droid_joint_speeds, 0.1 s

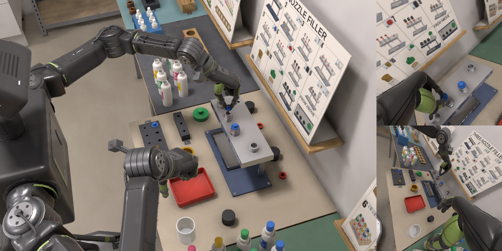R joints 102 63 -73 130 -85 76 -149, 372 -160 316, -1 -1 -100, 76 65 -1, 72, tips 15 3 125, 24 90 126, 6 90 126, -10 40 66, -22 39 59. L joints 88 37 -78 85 70 -64 38, 615 127 238, 1 -13 -99, -97 25 -4, 2, tips 16 -34 125, 16 -57 126, 6 -45 63, -10 -43 56, -22 -42 51. Torso joints 381. Base. Camera 287 -735 1151, 15 66 -74, 96 -27 -5

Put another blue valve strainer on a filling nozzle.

[0.00, 0.00, 0.00, 0.00, 0.00, 0.00, 0.00, 0.24, 0.000, 0.000, 0.000, 0.000, 0.000, 0.000, 0.000, 0.000, 0.000, 0.000, 0.000, 0.000, 0.000, 0.000, 0.000, -0.02, -0.02, -0.03, 0.02, -0.08, 0.00, 0.03, 0.99, 0.000, 0.000, 0.000, 0.000, 0.000, 0.000, 0.000, 0.000, 0.000, 0.000, 0.000, 0.000, 0.000, 0.000, 0.000, 0.000, 0.000, 0.000, 0.00]
